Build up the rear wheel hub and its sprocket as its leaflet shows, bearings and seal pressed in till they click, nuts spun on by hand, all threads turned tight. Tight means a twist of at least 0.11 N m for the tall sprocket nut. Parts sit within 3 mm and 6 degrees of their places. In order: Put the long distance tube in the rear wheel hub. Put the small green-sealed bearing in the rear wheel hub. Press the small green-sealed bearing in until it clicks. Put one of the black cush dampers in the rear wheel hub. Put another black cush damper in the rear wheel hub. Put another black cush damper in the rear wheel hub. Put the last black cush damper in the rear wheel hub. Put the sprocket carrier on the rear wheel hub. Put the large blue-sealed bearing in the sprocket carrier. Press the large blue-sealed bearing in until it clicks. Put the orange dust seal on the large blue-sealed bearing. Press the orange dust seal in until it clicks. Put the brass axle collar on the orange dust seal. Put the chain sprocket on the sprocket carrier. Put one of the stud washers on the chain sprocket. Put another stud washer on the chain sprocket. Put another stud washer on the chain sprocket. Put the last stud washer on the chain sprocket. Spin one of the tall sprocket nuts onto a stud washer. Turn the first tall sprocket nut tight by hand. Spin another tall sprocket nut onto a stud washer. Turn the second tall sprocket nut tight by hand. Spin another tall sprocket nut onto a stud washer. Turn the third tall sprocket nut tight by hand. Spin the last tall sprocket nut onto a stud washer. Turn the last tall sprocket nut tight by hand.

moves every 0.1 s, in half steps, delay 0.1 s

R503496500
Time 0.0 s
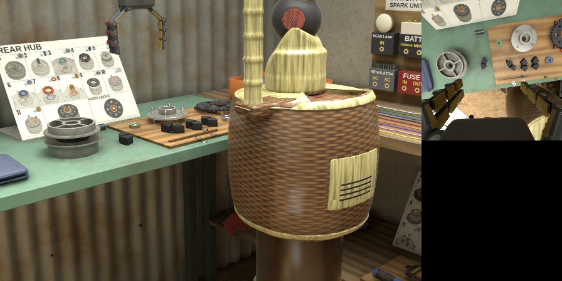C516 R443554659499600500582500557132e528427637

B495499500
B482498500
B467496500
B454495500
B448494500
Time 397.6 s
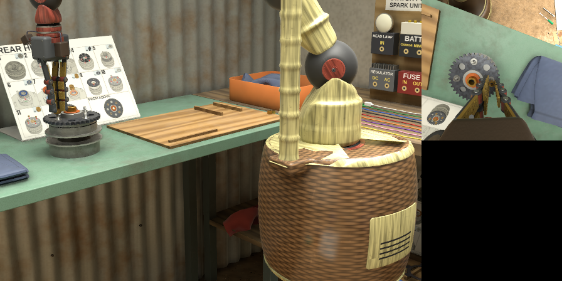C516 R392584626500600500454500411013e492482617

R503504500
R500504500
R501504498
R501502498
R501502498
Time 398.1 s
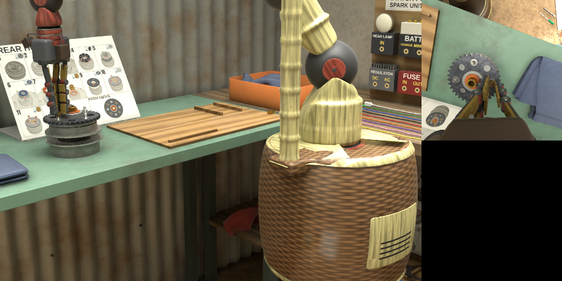C516 R392585627500600500454500411013e491482617

hold
R501498498
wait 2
R501496498500500500510
R501496498500500500507
hold
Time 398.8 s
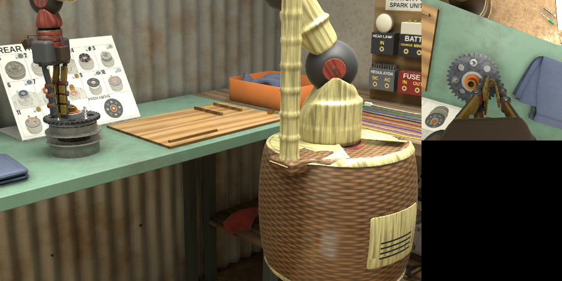C516 R392586627501600500454501411013e491483617

hold
hold
hold
hold
hold
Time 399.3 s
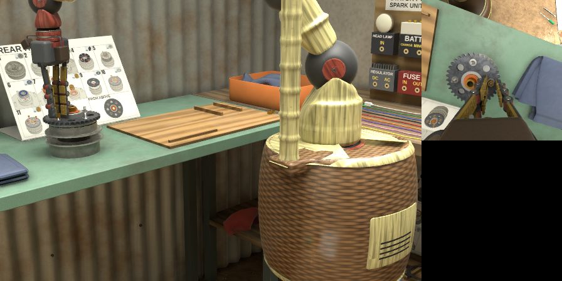C516 R392586626501600500454501411020e491483617

hold
hold
hold
R506494499
hold
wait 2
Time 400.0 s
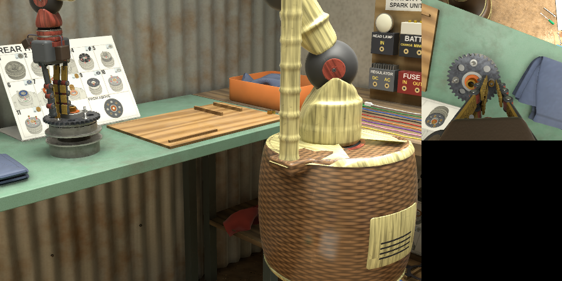C516 R392586626501600500454501411020e491482617

R501498498511496493500
R500500497521494487500
R499502494528492482500
R501500496527492483500
R503498497517494488500
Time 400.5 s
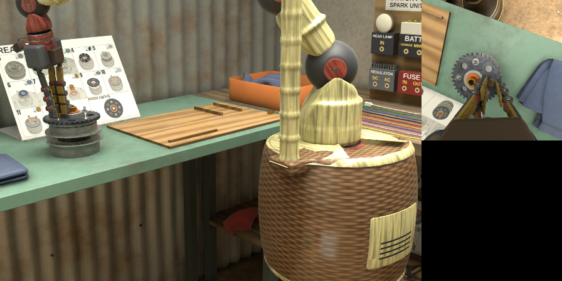C516 R391587626510598515459517410020e487487613

R506496499507498495491
hold
R504494501
hold
hold
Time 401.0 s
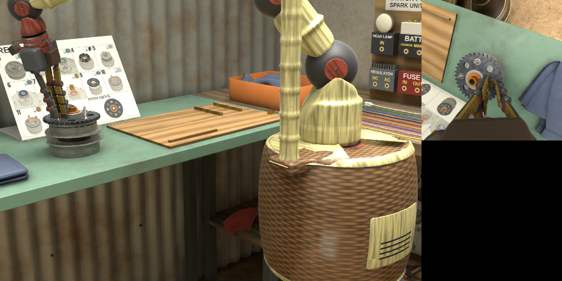C516 R392587626513597520461523411014e484489611

hold
R503496500503508503496
R503498500507546511500
R503498500512586517500
R503496500515608523500
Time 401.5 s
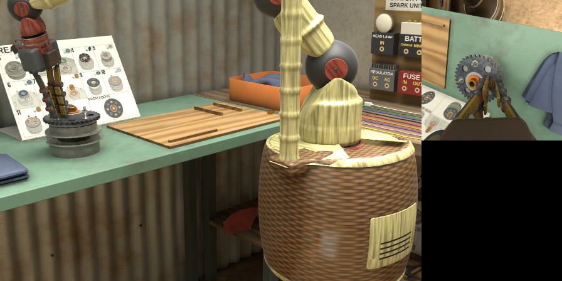C516 R392587626513597520434523428014e484489611

R503496500516612524500
R504496501516612524500
R504496501515612523500
R504496501515614523500
R504496501516614524500
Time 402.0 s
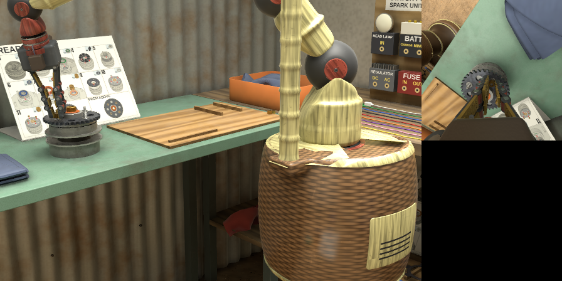C516 R391587626513597520403509521014e484490611

R504496501516614524500
R506496499515614523500
R506496499515614523500
R506496499515612523500
R506498499515612523500
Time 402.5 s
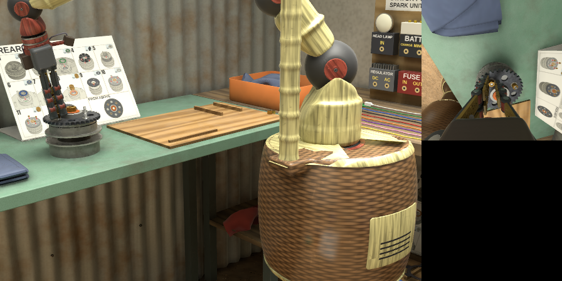C516 R391587626513597520468485593014e485490611

R506498499515614523500
R506498499515614523500
R506498499516614524500
R504498501516614524500
R503498500515612523500
